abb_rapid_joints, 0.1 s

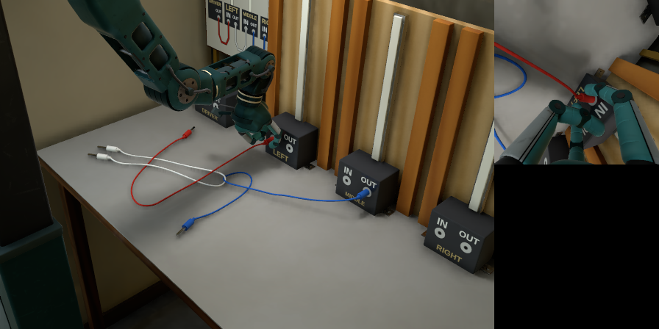R joints -6 25 64 5 -103 7, 552 62 878, 43 4 -90, 90 -3 43, 34, tips 0 29 106, 20 12 152, -20 12 152. Torso joints 814. Base. Camera -310 -824 1638, 56 61 -56, 74 -67 1
MoveAbsJ [-6.5,25.2,64.2,4.9,-103.4,7.2], vmax, fine, tool0;
g_MoveTo 34.4;
Set_thumb [0.0,29.4,105.9];
Set_index [20.4,11.8,152.3];
Set_middle [-20.3,11.7,152.0];
Set_torso [813.6];
Set_base [0.0,0.0,0.0];

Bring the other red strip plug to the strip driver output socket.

MoveAbsJ [-6.5,24.7,65.8,4.9,-104.5,7.4], vmax, fine, tool0;
g_MoveTo 34.2;
Set_thumb [0.0,29.6,106.3];
Set_index [20.2,11.8,152.3];
Set_middle [-20.4,11.4,152.1];
